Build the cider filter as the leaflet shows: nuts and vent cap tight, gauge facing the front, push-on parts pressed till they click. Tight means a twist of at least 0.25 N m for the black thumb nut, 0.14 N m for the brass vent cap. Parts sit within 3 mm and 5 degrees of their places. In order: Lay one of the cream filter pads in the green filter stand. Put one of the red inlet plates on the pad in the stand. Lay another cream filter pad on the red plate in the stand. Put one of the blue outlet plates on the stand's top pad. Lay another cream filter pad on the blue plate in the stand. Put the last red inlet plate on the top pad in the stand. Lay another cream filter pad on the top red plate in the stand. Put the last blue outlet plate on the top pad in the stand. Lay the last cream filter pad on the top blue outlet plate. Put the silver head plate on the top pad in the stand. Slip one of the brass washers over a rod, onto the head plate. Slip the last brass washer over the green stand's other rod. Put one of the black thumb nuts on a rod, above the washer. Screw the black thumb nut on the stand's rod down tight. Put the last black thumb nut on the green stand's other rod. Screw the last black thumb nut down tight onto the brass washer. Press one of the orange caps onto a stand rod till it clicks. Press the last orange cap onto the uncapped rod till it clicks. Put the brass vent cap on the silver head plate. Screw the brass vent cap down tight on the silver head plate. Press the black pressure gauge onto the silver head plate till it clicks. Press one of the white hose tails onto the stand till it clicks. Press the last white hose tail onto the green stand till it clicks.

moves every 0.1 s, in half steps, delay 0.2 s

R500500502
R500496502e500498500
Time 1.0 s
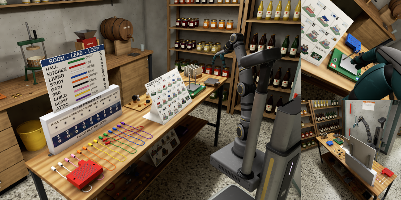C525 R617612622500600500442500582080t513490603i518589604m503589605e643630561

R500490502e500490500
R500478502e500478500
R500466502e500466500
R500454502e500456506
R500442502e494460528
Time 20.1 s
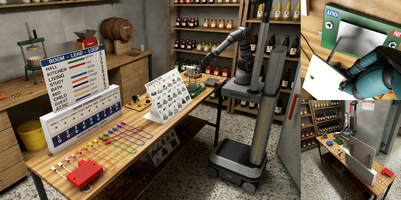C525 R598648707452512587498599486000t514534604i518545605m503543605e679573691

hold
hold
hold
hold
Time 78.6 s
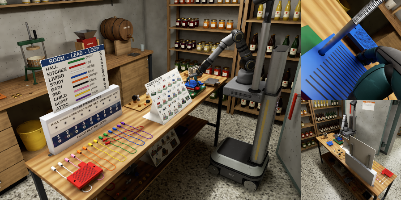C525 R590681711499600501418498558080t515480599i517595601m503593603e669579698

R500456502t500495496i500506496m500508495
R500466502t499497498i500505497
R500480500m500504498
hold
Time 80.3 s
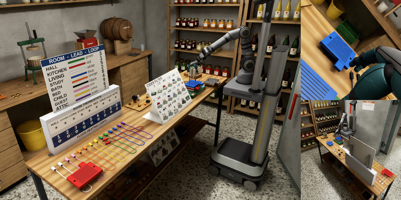C525 R592654726499600501419498558072t513494604i517579606m504579605e686572704

R532484664488508512500t500493499i500489500m500488500
R532502668484510516500i500488500m500488500
R534514668480512518500i500488500m500488500
R536526666478514520500i500487500m500489500
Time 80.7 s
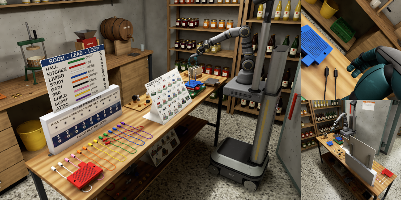C525 R597648752495600495421499561055t513497605i517566606m504564605e686573709

R536534664478514520500t500505501i500498500m500500499
R536544660478514522500t500518501i500494497m500499498
R536552656476514522500t500504500i500496500m500497500
R536558646476514524500t500504499i500496500m500497501
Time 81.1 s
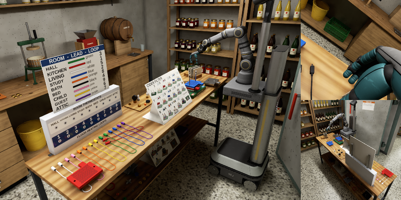C525 R602652780484597483426499567046t513496605i517555606m504555605e680578724

R533560628476514522500t500504499m500497501
R525552596482512518500t500507499
R515540564488510514500t500510499
R506522532t500512499m500499500
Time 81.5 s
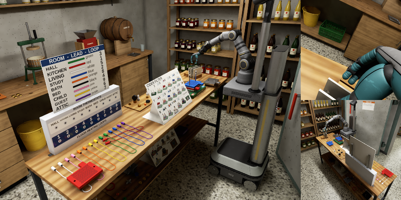C525 R607662804470591471431501573033t513506605i517551605m504552605e679589742

R502510512498502504500t500514500
Rt500513500
Rt500505500i500497500m500498500
Rt501513496i500490497m500495498
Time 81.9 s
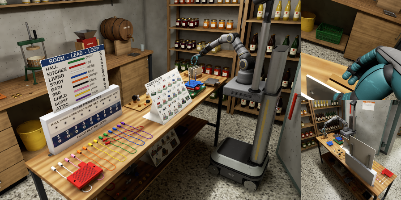C525 R608666810465588468434501575019t513519604i517551605m504551605e679592746

Rt500503500i500501500m500501500
Rt500507498i500498499m500499499
Rt501513496i500494498m500497499
R498500498t500499501i500503501m500501501
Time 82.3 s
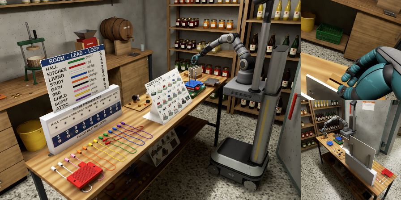C525 R608666810465588468434501575007t513529603i517547604m504549604e679592746

Rt500503500i500499500m500499500
Rt499493503i500507502m500504501
Ri500504501
hold
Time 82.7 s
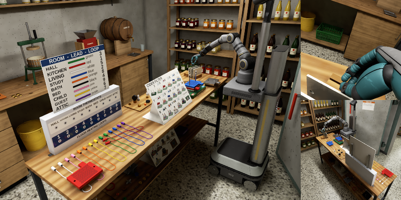C525 R608666810465588468434501575002t513533603i518547604m504549605e679592746

hold
R500512500
R502524500
R502542500
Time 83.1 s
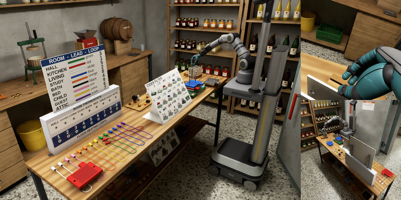C525 R608666810465588468434501575010t512528604i518551605m504551605e679592746

R502550500
R500544498
R500532500
R500514500
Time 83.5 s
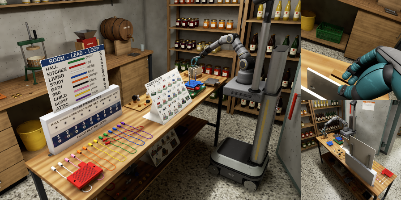C525 R608673810465588468433501575010t512528604i518551605m504551605e679595748

hold
hold
hold
Rt500503500i500497500m500498500
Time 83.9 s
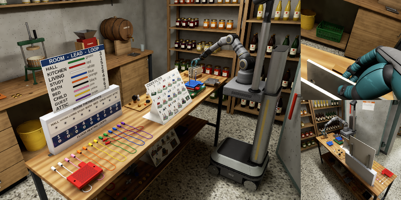C525 R608676810465588468434501575011t512528604i518551605m504551605e679596749

Rt500505500i500495500m500495500
Rt500505500i500495500
Rt500505500i500494500m500495500
Rt500505500i500494500m500495500
Rt500500499i500499500m500495500
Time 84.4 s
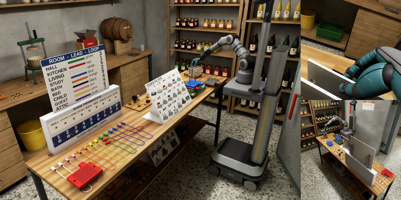C525 R608676810465588468434501575002t512532605i518547606m504547605e679596749

Rt501512495i499492496m500497498
Rt503523489i499486493m500495496
Rt504531484i498482490m501493495
R500492500m501492495
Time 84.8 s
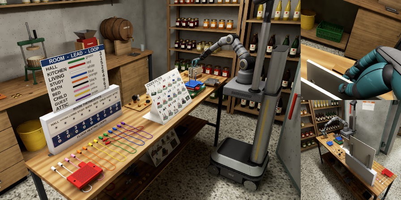C525 R608676810465588468434501575000t512533604i519544605m503545605e679596749

R498482500i495483491
R492460498502498500500
R482438496504494496500t504528485
R464420492512484490500
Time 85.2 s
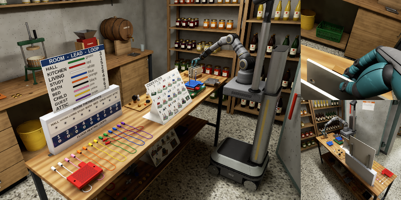C525 R608673809465588468434501575000t513534604i518544605m504545604e679595748

R444414485520472482500
R428418475528458474500
R418426467536446466500
R412434455540440462500
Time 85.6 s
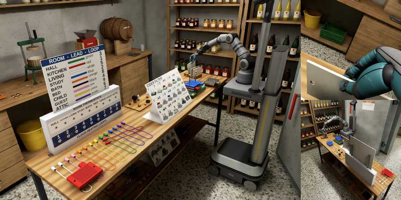C525 R600660807477594474424499565000t512534604i518544605m504545605e674593743

R411438447544438460500
R413440435544438462500
R419442425544436460500
R427446413542436460500
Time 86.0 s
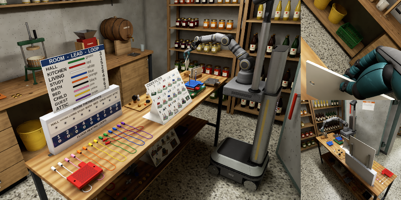C525 R586649799505600495406506534000t512534604i518544605m504545605e663596739

R435450405542436460500
R447456393542438462500
R459462386544438462500
R473470374544438460500
